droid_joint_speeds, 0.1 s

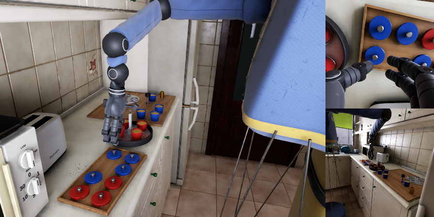R joints 90 14 -110 109 -68 -11 80, 632 85 1002, 7 6 -100, -23 97 4, 25, tips 0 -25 176, 15 24 178, -15 23 178. Torso joints 909. Base. Camera 155 759 1462, 35 -86 -38, -92 -39 4

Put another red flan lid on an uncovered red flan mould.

[-0.07, -0.42, -0.02, -0.06, -0.06, -0.13, 0.81, 0.83, 0.000, 0.000, 0.000, 0.000, 0.000, 0.000, 0.000, 0.000, 0.000, 0.003, 0.000, 0.000, 0.00]
